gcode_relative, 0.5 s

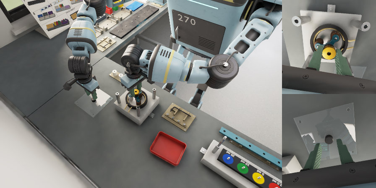R 599 -271 53, 0 0 -100, -2 -100 0, 36. L 492 -70 119, 0 0 -100, 99 -17 0, 29. Base. Camera 872 272 781, -46 -38 -80, -60 80 -3

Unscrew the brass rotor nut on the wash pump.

T2 G91 G1 X0.0 Y0.0 Z0.0 A0.0 B0.0 C0.2 S43.6
